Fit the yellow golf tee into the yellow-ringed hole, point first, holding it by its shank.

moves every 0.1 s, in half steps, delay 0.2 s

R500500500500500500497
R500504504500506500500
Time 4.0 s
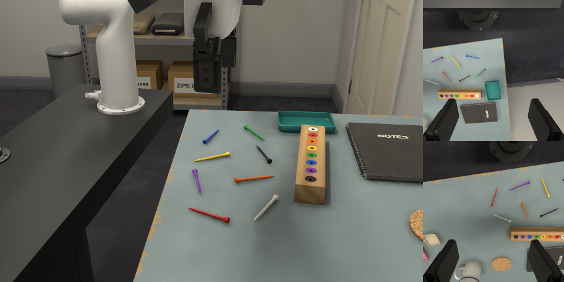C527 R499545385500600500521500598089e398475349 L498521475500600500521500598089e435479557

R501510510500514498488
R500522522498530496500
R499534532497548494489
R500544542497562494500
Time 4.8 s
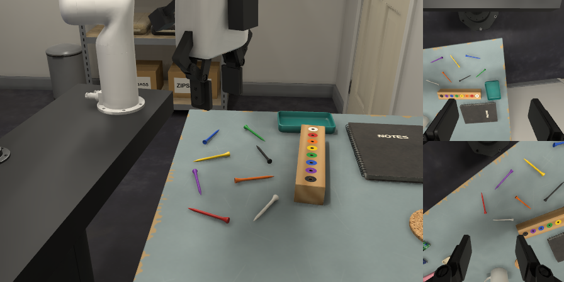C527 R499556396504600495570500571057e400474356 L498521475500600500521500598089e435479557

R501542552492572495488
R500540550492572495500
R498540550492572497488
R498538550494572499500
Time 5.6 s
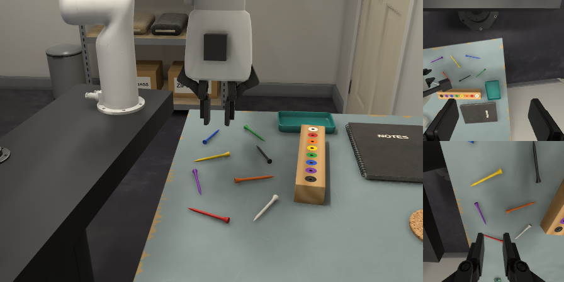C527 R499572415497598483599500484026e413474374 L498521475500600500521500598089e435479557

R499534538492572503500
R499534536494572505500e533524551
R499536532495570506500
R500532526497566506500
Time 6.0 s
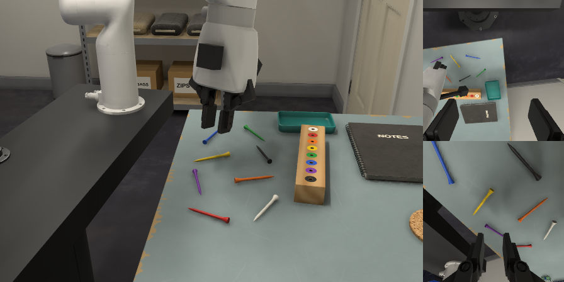C527 R499579424486597481578500438026e421478384 L498521475500600500521500598089e435479557

R500530522497560506500
R499522514498546504500
R499516510498530504500
R501506506500516502500
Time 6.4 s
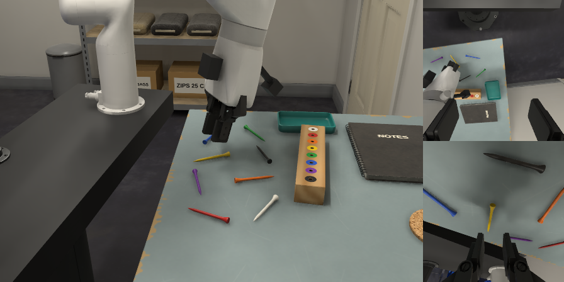C527 R498586429473596488540500408026e427483393 L498521475500600500521500598089e435479557

hold
R500500500
hold
R500502498500500500500
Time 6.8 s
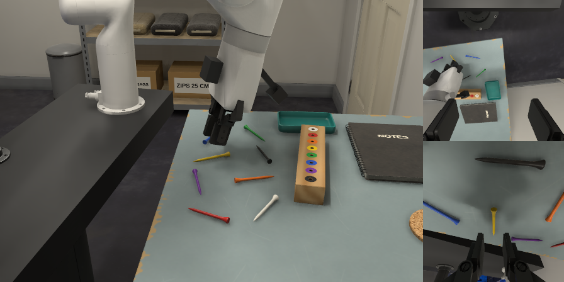C527 R498587430472595490533500406026e428484393 L498521475500600500521500598089e435479557

R500500500
hold
R500506500
R500520500
R500534500
R502538500
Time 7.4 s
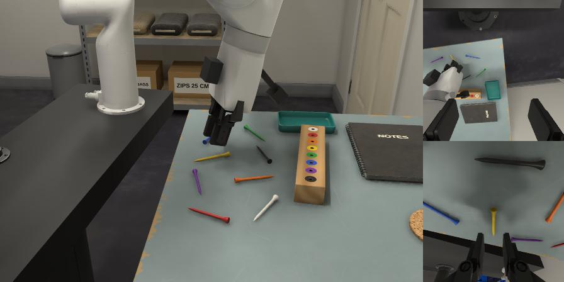C527 R498587430472595490533500406026e428484393 L498521475500600500521500598089e435479557

R502532500
R502522500
R500512500
hold
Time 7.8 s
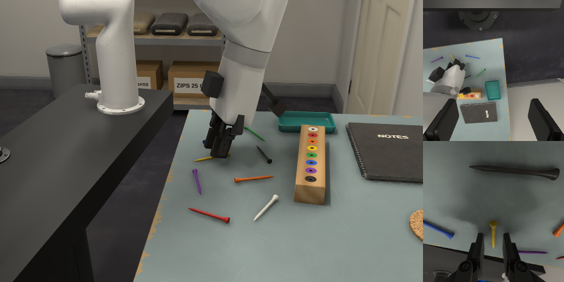C527 R499594430471595490533500406026e430486395 L498521475500600500521500598089e435479557

R500502500500502500474
hold
R500502498500500500500
R500504498
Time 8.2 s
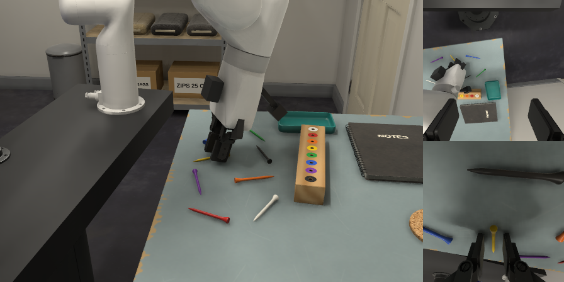C527 R499595430471595490533500406025e431486396 L498521475500600500521500598089e435479557

hold
hold
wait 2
R500490498499504492500
R504476496500506482500
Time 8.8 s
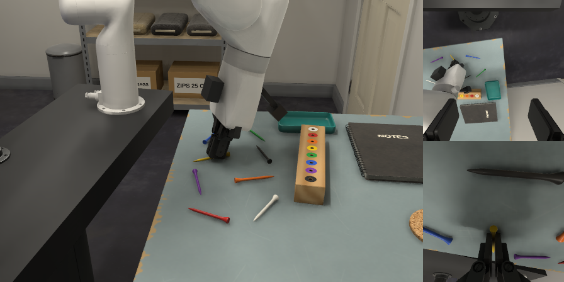C527 R499595430472595490533500406003e431486396 L498521475500600500521500598089e435479557

R511450493499512466500
R519434488498516454500
R525428486497520444500
R532434481499522440500
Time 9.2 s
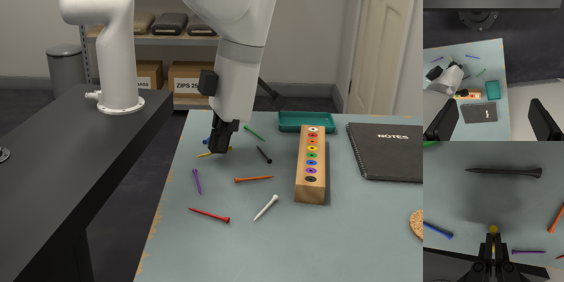C527 R500589429487599491527495404003e422479388 L498521475500600500521500598089e435479557

R537444483499522438500
R543452482499522438500
R545462484497522438500
R549470482498522436500
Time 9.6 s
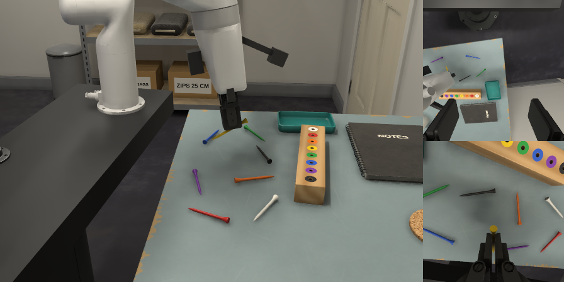C527 R507576425526596489508487401003e412474375 L498521475500600500521500598089e435479557

R547482484499522438500
R547492482499522438500
R547500484497522438500
R545506484497522438500
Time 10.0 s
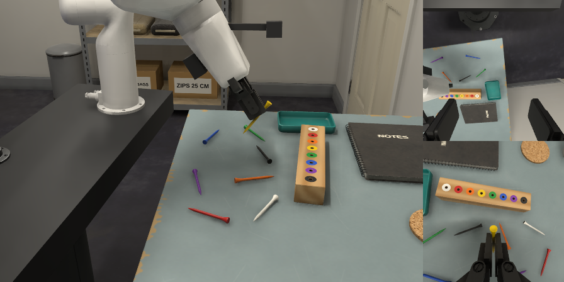C527 R515571422557580482489487402003e411474373 L498521475500600500521500598089e435479557

R541510488497520442500
R532514493498518450500
R522512496499514462500e516520563
R512508499498508476500
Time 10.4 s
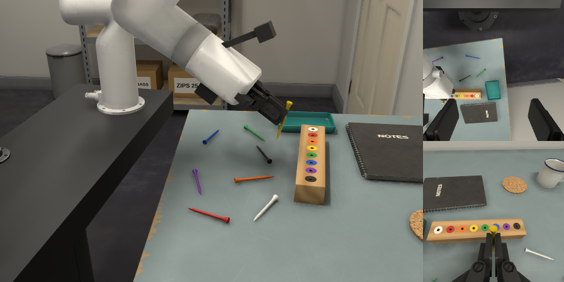C527 R525572419583547470468495405003e416477385 L498521475500600500521500598089e435479557

R506502499499504488500
hold
hold
hold
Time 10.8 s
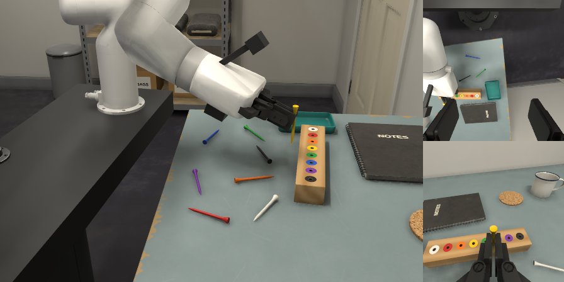C527 R527574418587535465463500407003e417479391 L498521475500600500521500598089e435479557

R517502513
R536504525
R545508532
R541510531
